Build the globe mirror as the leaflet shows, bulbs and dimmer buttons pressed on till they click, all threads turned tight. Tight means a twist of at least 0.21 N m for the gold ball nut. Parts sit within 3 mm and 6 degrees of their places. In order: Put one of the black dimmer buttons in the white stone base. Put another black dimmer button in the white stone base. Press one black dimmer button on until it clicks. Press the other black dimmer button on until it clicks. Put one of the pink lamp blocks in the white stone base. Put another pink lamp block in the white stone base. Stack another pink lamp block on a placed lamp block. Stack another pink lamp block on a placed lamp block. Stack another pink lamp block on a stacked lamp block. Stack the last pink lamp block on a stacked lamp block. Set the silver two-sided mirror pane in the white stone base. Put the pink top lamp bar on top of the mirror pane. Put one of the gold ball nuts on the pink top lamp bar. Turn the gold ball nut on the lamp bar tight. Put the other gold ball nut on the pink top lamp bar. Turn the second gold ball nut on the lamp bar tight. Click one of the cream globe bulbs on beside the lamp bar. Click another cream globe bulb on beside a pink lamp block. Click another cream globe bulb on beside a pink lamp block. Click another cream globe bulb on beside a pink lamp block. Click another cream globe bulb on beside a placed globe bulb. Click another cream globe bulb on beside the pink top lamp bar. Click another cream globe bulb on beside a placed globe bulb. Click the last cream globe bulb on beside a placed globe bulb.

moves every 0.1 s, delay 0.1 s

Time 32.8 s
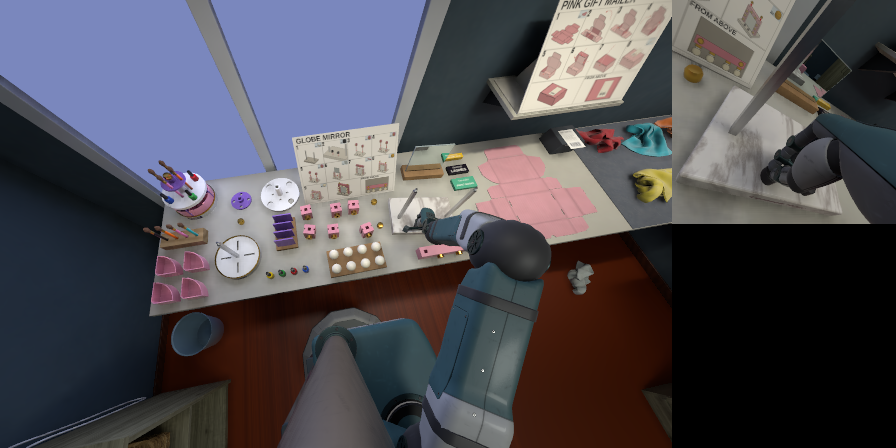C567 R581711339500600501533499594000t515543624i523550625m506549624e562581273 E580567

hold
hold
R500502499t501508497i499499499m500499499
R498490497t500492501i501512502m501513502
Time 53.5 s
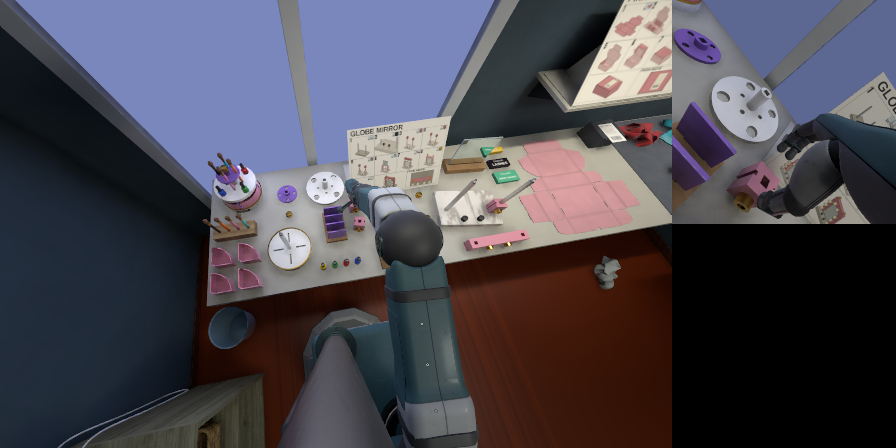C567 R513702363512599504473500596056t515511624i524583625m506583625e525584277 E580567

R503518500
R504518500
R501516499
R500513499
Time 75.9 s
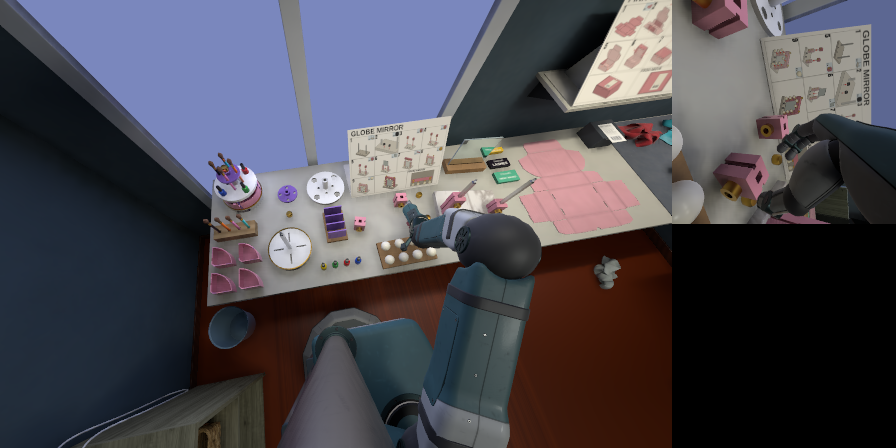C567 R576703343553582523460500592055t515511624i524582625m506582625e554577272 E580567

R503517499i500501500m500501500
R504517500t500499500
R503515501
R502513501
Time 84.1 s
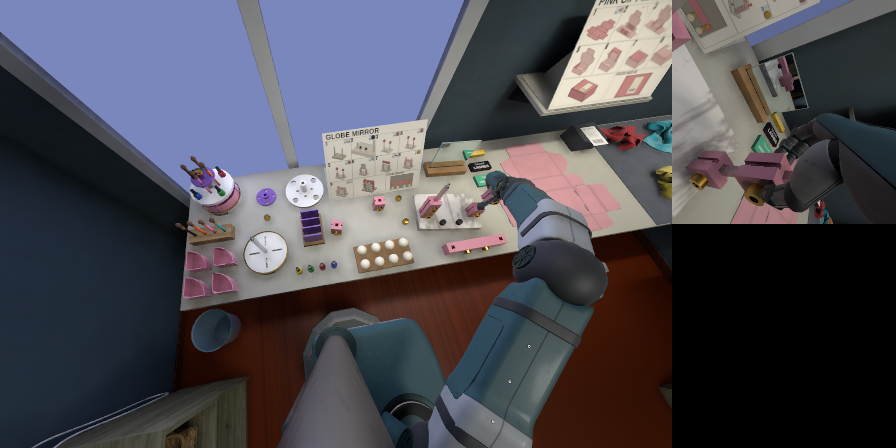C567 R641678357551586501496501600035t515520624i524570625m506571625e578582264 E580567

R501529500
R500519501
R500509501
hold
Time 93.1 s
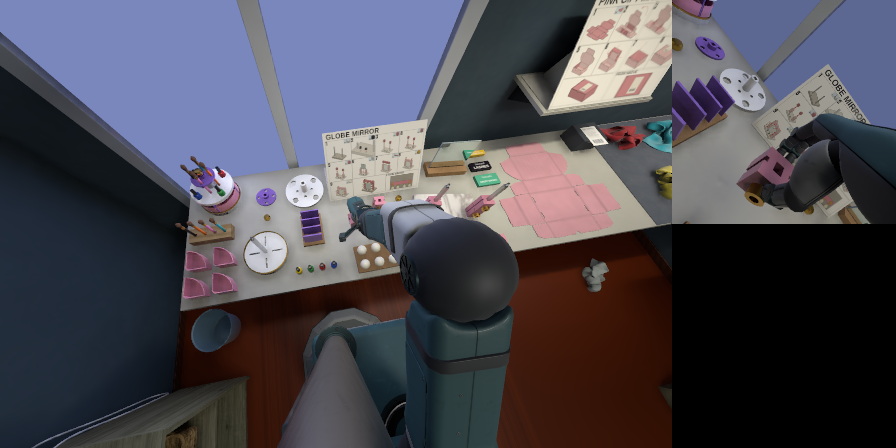C567 R518678331509600504477498597035t516520624i523571626m506571625e528550257 E580567

R546470489499515504500
R546470489499515504500
R546470489500515504500
R546470488500515504500
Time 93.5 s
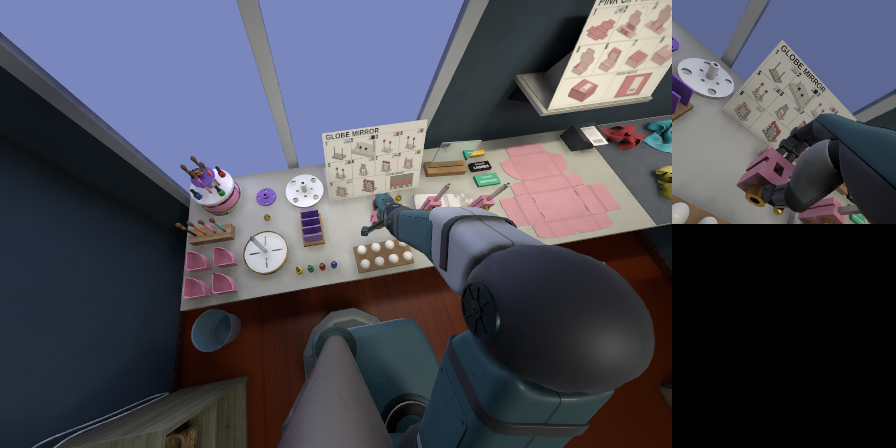C567 R537665327503600502500498600035t514521624i524571626m506571625e537541247 E580567

R546470488499516504500
R547469489500516504500
R547470488500516504500
R545471488500515504500
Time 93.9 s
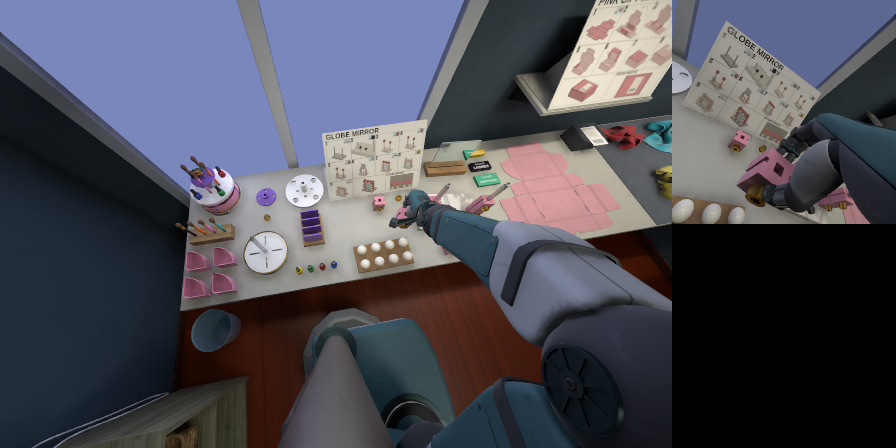C567 R554653323498600502522499598035t514521624i524571626m506571625e542535238 E580567

R543472489501515503500
R537476490501512503500t502510499
R528482492500509502500
R518489495500505501500
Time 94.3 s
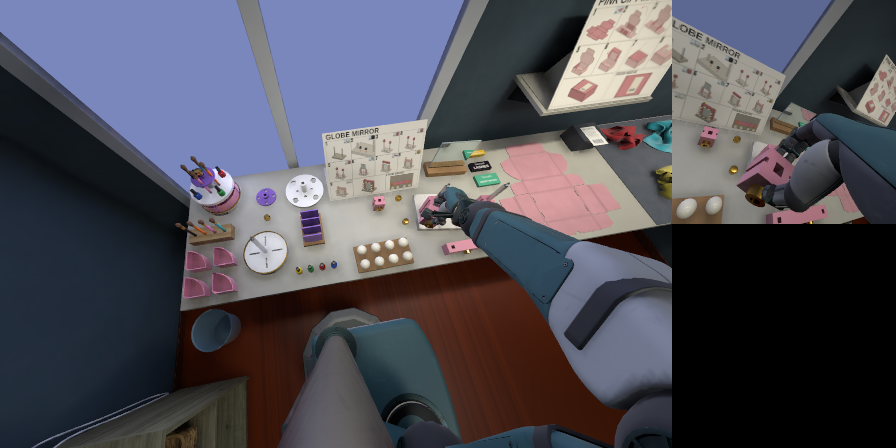C567 R571642318493600503542500591035t515520625i524570626m506571625e545530227 E580567

R508496498500502500500
R503499499
hold
hold
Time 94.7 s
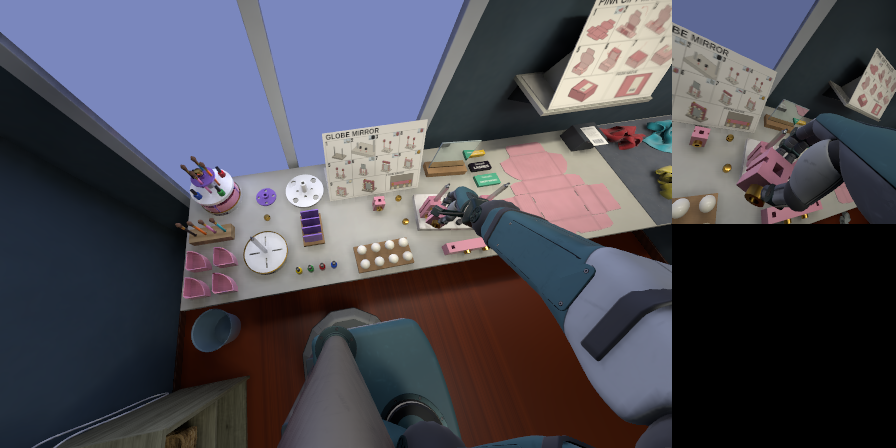C567 R573640318492600504544500590035t515520625i524570626m506571625e545530226 E580567

B503500502
B511500508
B523500517
B535501525
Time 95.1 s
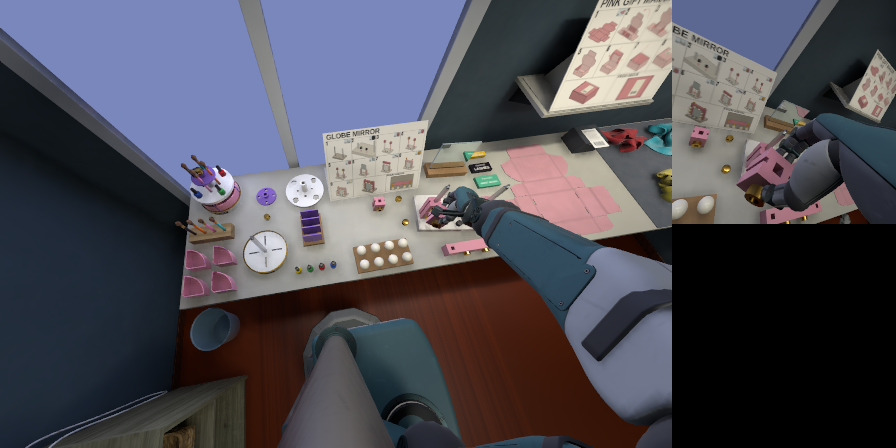C567 R574640318493600504544500590035t515520625i524570626m506571625e546530226 E580567

R502501501 B545501533
B552502538
B558502542
R499500500 B563503544
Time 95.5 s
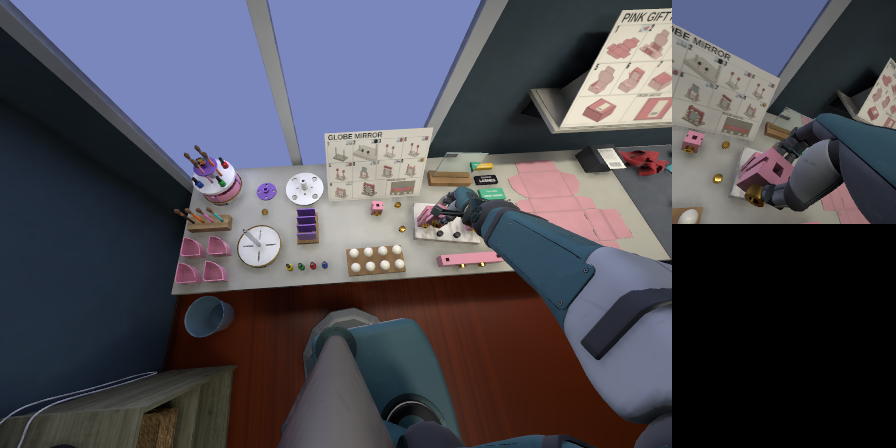C567 R573641318493600504544500590035t515520625i524570626m506571625e543530225 E580567

B565503546
B563503545
B560502541
B554502538
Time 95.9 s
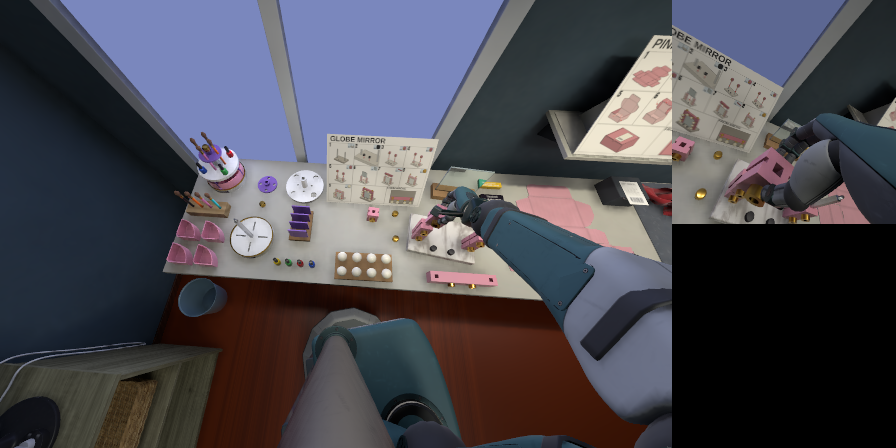C567 R573641318492600504544500590035t515520625i524570626m506571625e545530226 E580567

B547502534
R499499500t501512498 B537501527
R499499500 B527501517
R500499499 B515501510
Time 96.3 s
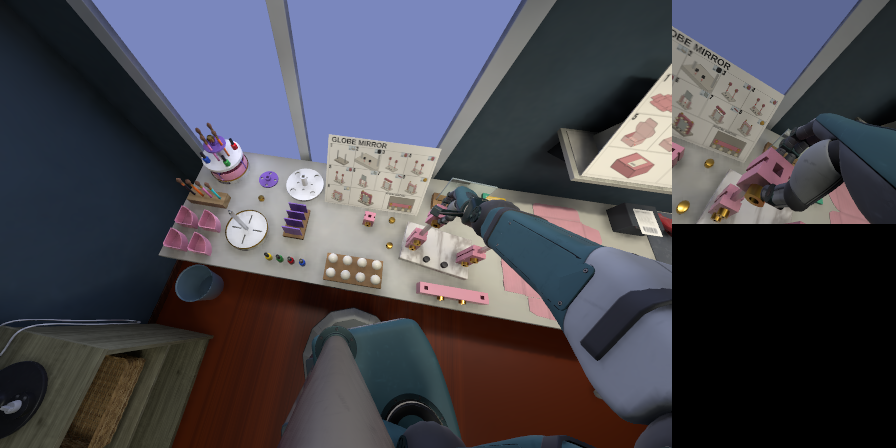C567 R573641318492600503544500590035t515520625i524570626m506571625e544530225 E580567

hold
hold
hold
R500500500
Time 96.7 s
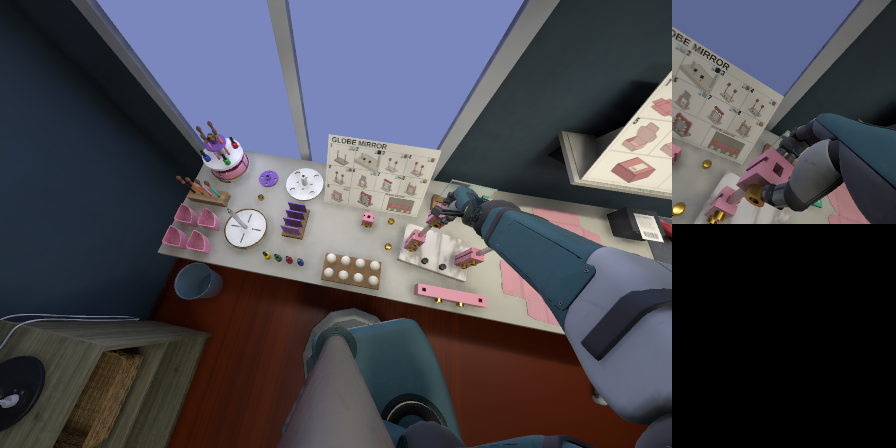C567 R573640318493600504544500590035t515520625i524570626m506571625e546530226 E580567

hold
hold
hold
hold
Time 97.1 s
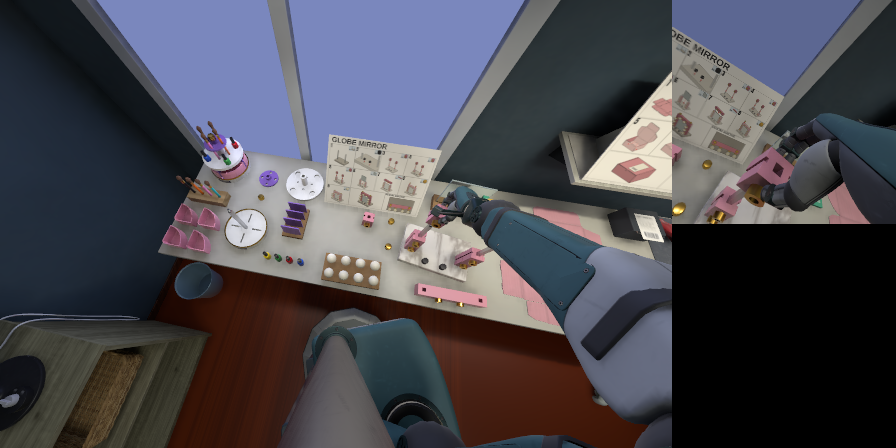C567 R573641318493600504544500590035t515520625i524570626m506571625e546530226 E580567

hold
R500504501499496498500 B500500500
R499508501498492495500
R499512501498493495500
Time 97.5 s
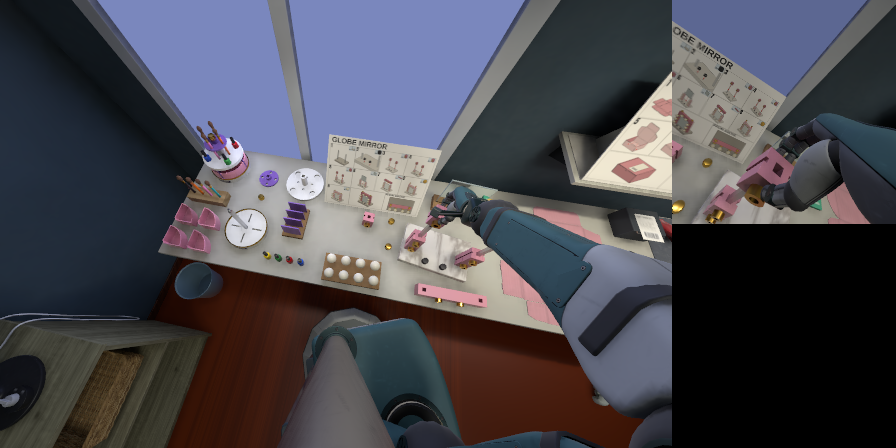C567 R573642318495600502540500592035t515520625i524570626m506571625e546530227 E580567

R500514501498495497500
R500514500499497498500
R500512500
R500512500
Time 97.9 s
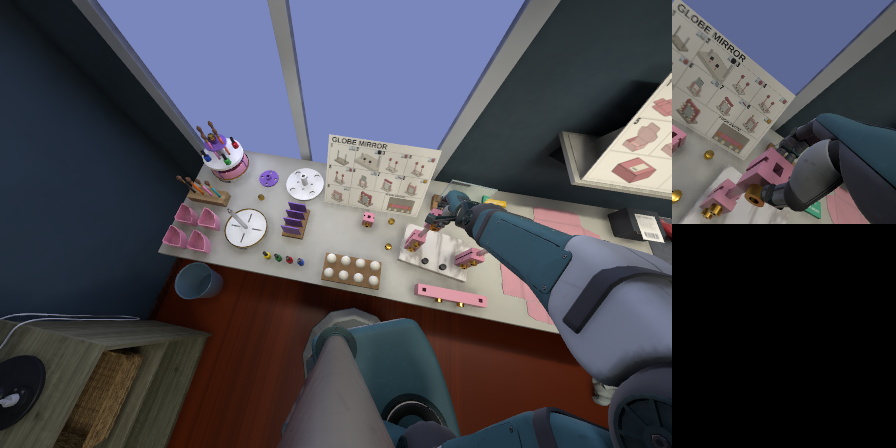C567 R573648318499600500534500594035t515520625i524570626m506571625e547533231 E580567

R500510500
R500506500
hold
hold
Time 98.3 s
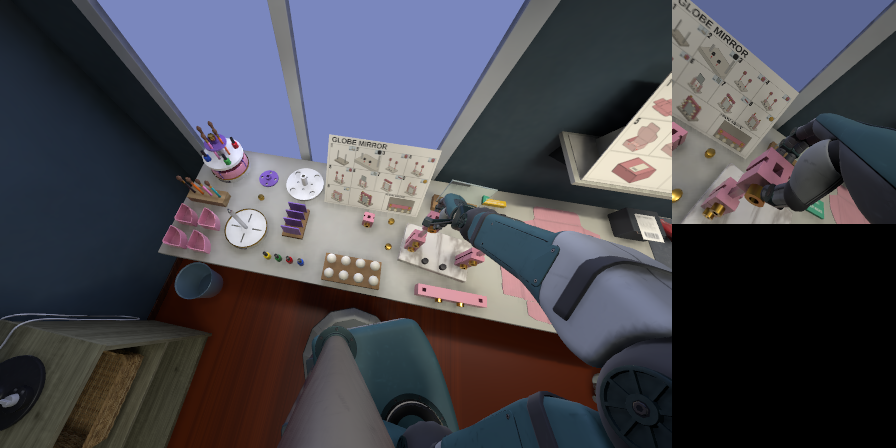C567 R573651318499600500534500594035t515520625i524570626m506571625e548534233 E580567

hold
R500509499
R500520499
R500528500
R500533500
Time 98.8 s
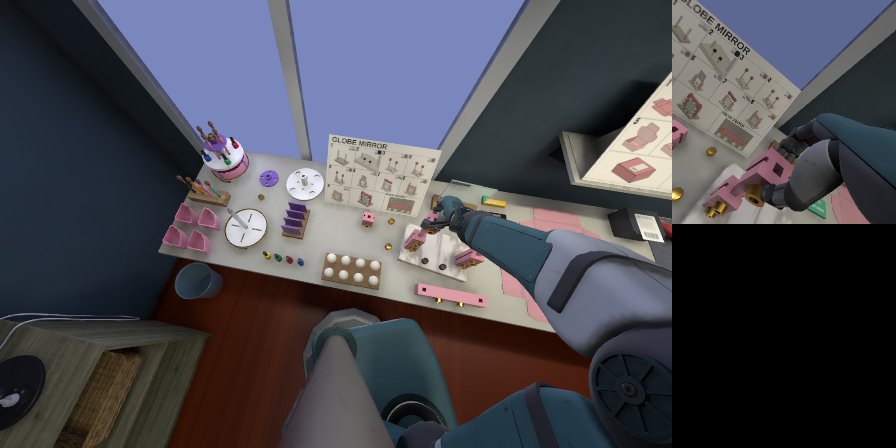C567 R573656318499600500534500594035t515520625i524570626m506571625e549535236 E580567

R500534500
R500532501
R499524501
R499516500
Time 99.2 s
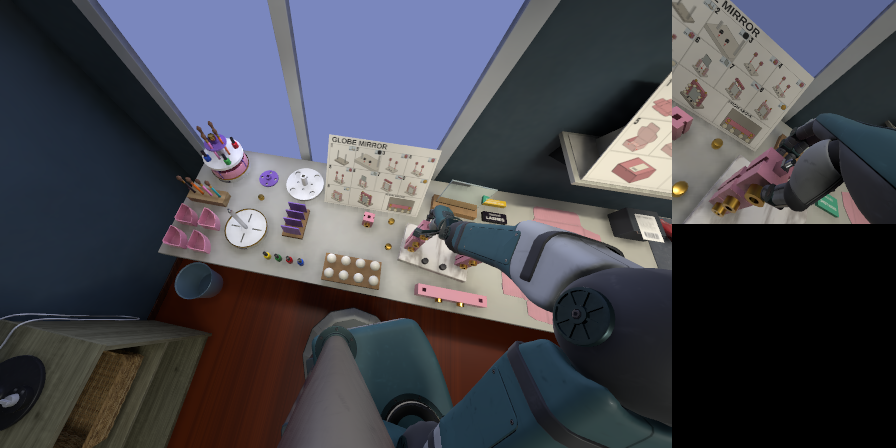C567 R573670318499600500534500594035t515520625i524570626m506571625e552543246 E580567

R500508500t502512498m499496500
hold
hold
Rt502509498i500496499m500497499
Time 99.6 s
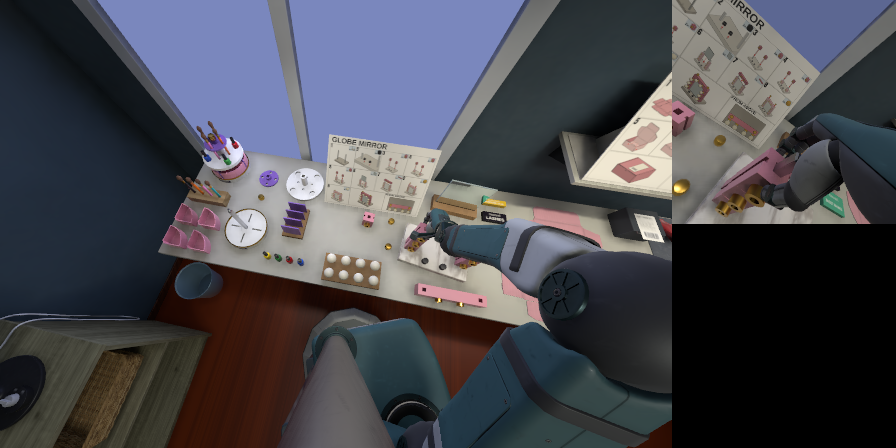C567 R573674319499600500534500594037t515519625i524571626m506571626e553545249 E580567

Rt501503500i500499500m500499500
Rt500499500i500501500m500501500
Rt500497500i500503500m500503500
Rt500495500i500505500m500505500
Rt500490500i500512500m500511500
Rt500490500i500510500
Rt500496500i500506500
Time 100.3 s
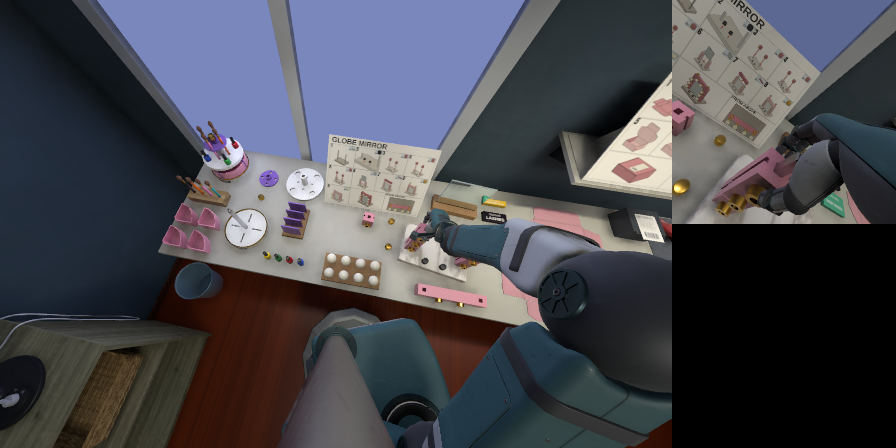C567 R573675318499600500534500594056t515510625i524581626m506581626e553545249 E580567

Rt500501500
hold
R500498500t500502500
R499488500
R495479500500500501500
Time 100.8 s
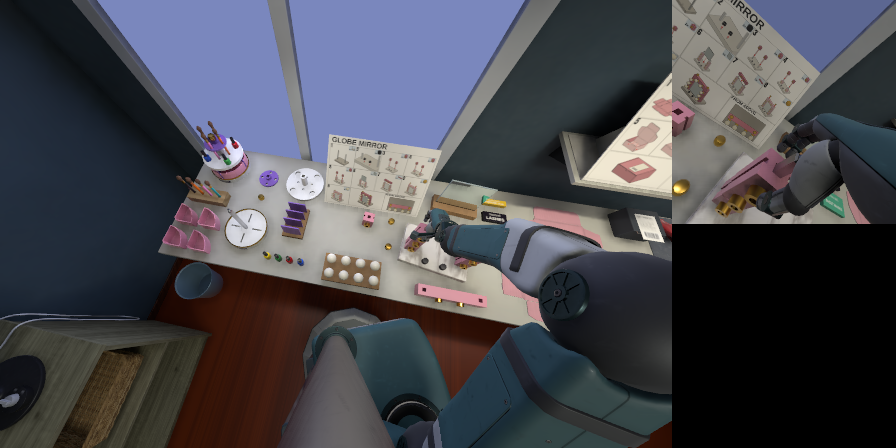C567 R573674318499600500534500594057t515511625i524583626m506583626e553545249 E580567

R482477499501499502500
R468481500502498503500
R457493504502497504500
R452506509502497505500
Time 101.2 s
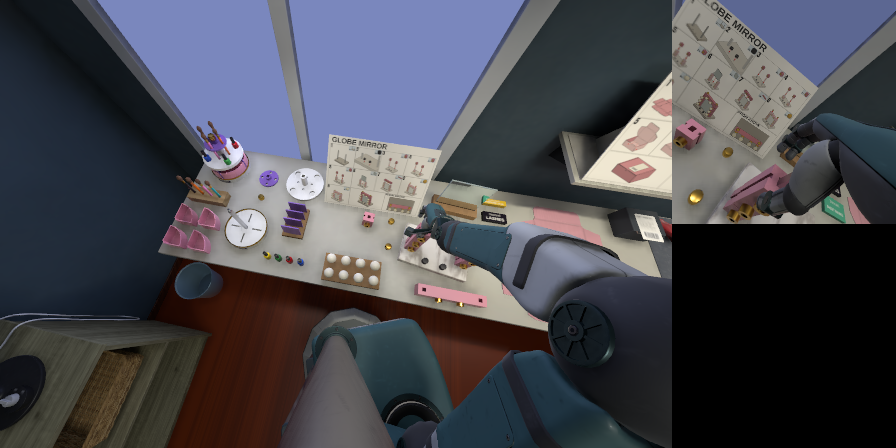C567 R561665319495600502531499595057t515511625i524583626m506583626e547539243 E580567

R456518518501497505500
R462525526501497505500
R468531531501498504500
R472533533501498504500
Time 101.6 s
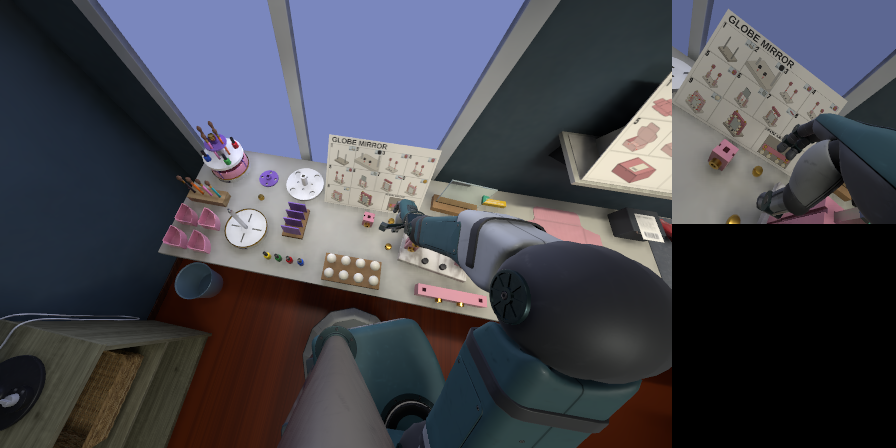C567 R545674327489599503527500596057t515511625i524583626m506583626e542544251 E580567

R475534534501499503500
R477534534502499503500
R480536531502499503500
R483536526
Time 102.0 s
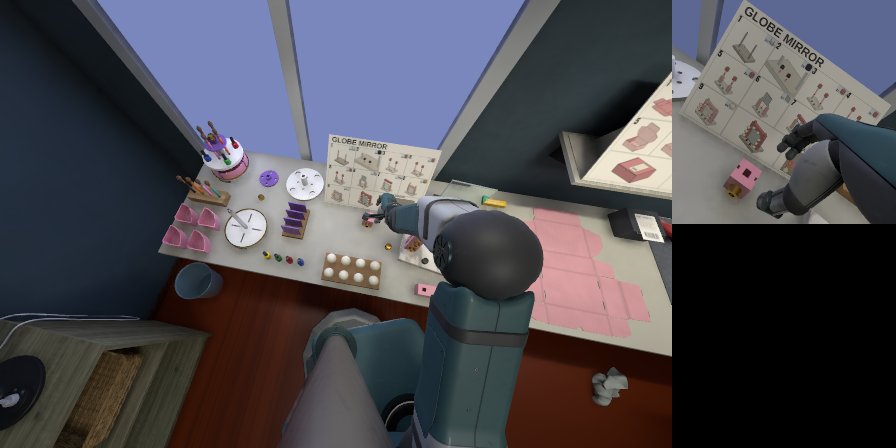C567 R535689342484599504525500597057t515511625i524583626m506583626e538559265 E580567

R489531516
R496524506501500501500
R499513501
hold
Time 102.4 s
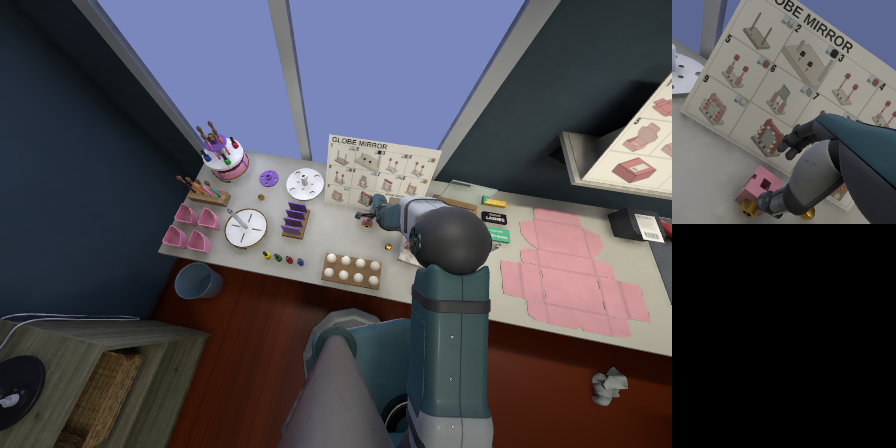C567 R531701347482598504525500597057t515511625i524583626m506583626e536572273 E580567

hold
hold
R499507499t500499500
R497514498500499500500
R497517498
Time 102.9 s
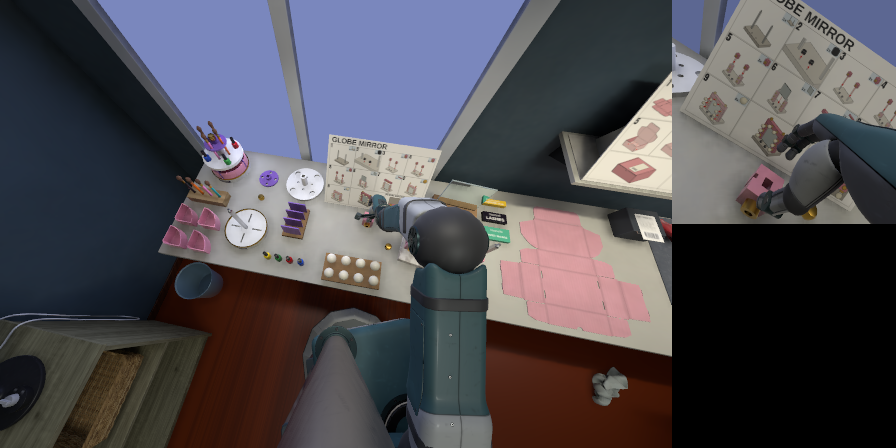C567 R530703347482598505525500597057t515511625i524583626m506583626e535576274 E580567

R498517499
R498515499
R499513500
R500507500
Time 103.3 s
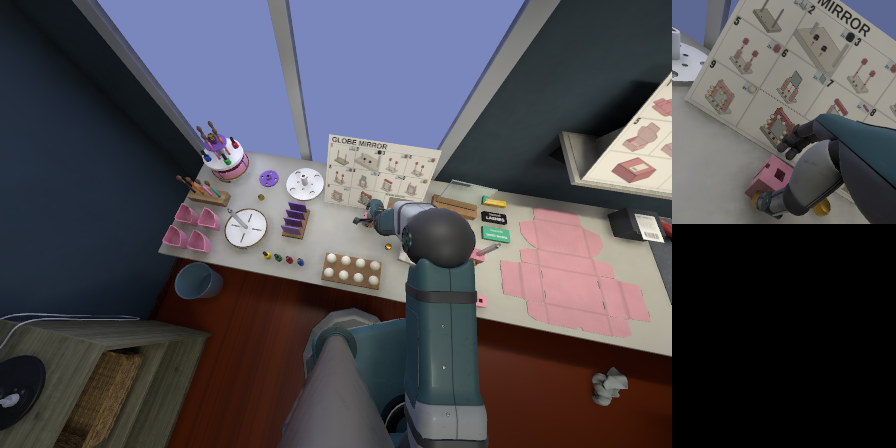C567 R529710347482598504524500597057t515510625i524583626m506583626e535580276 E580567

hold
hold
R500500500t500504500i500496500m501494500
hold
Rt500504500i500495500m500494500
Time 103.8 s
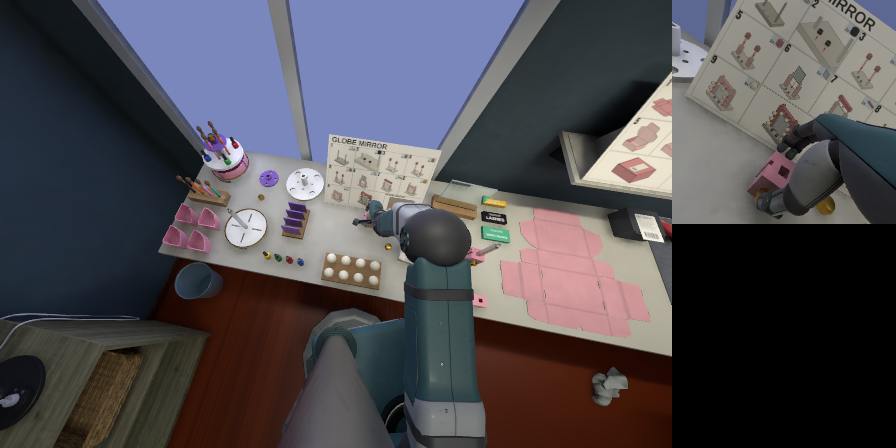C567 R529712347482598505524500597053t515512625i524581626m506580626e535582277 E580567

Rt500504500i500494500m500494500
Rt500504500i500494500m500494500
Rt500504500i500493500m500494500
Rt500505499i500493499m500494499
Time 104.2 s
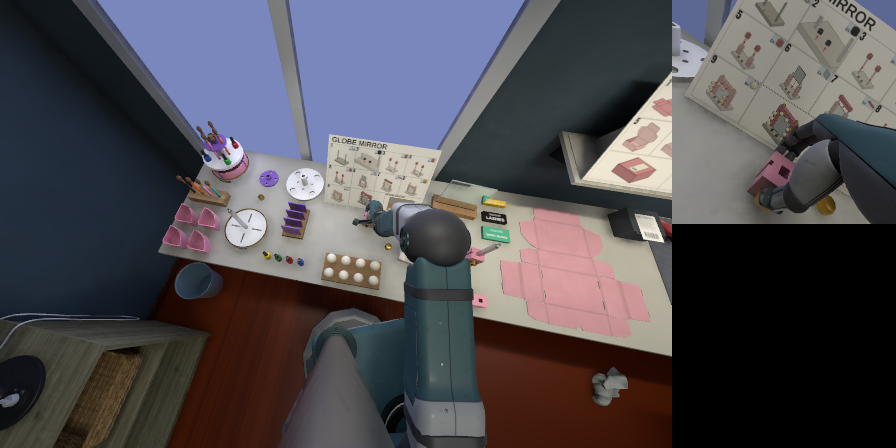C567 R529712347482598505524500597043t515516625i524575626m507573626e535582277 E580567

Rt500505499i500493499m500494499
Rt500501499i499498499m500498499
Rt500506499i499497499m500498499
Rt501511499i499496500m500496499
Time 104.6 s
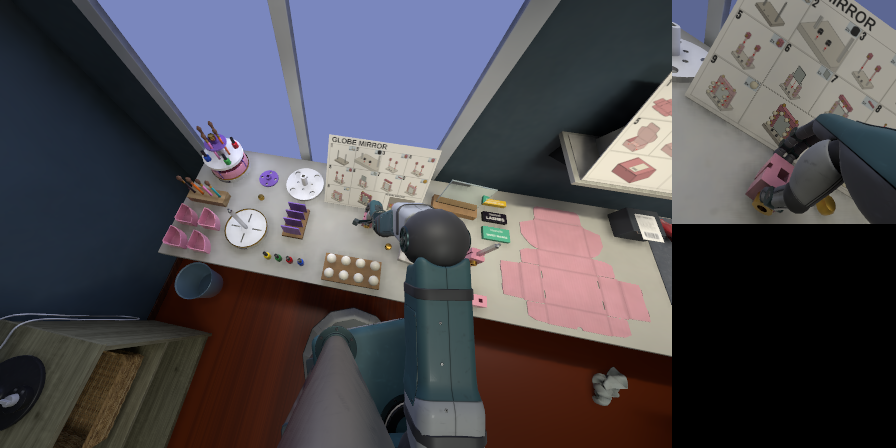C567 R529712347482598505524500597037t515517624i524569625m507569625e535582277 E580567

Rt501513498i499495499m500495498
R500499499500498499500
R498500499499490493500i499493498m499494498
R497500500498481486500
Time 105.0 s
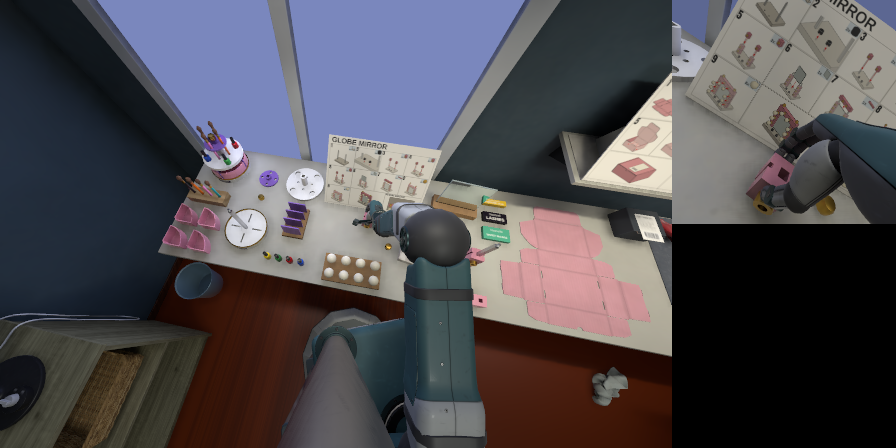C567 R529712347484599504521500598035t515519624i523570625m507569625e535582277 E580567

R496500499499472480500i500494499
R496501497501465475500
R496502495505463473500
R496504493508464473500
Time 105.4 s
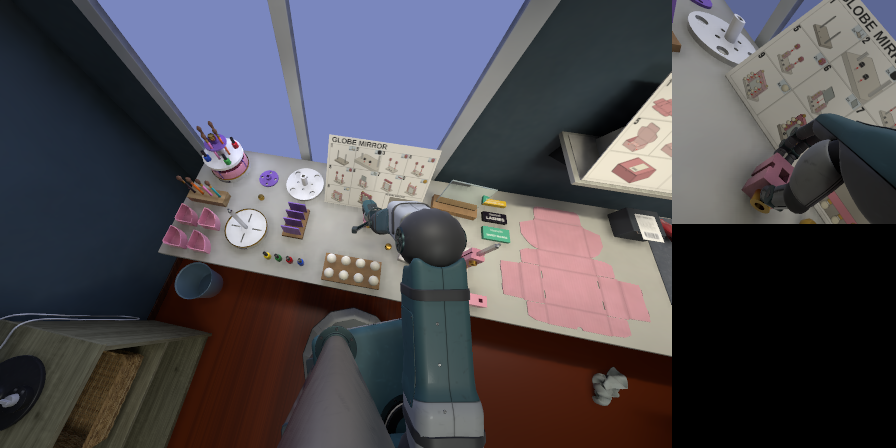C567 R529712346515599505476499597035t515519624i524569625m506569625e532581276 E580567

R498504494510471476500
R499502495510478481500
R500491496506488489500
R500478498
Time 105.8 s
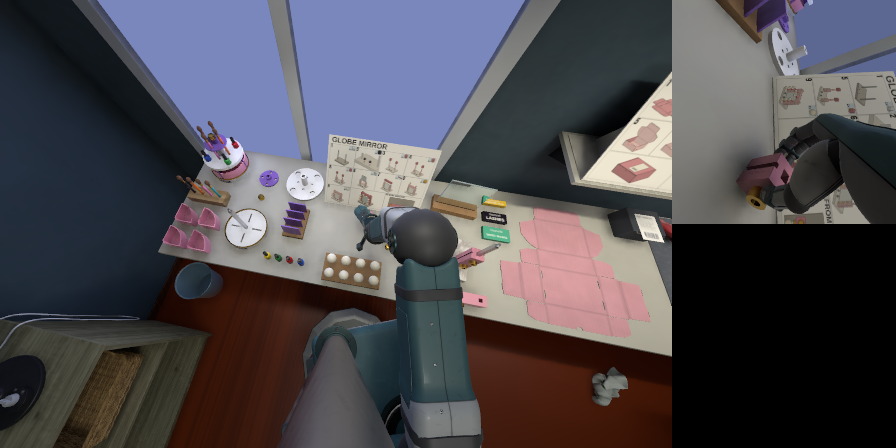C567 R529712345538588527442500581035t515519624i524570625m506569625e530582277 E580567

R502465500
R505458499500502501500
R513456498499504501500
R522457497499506502500
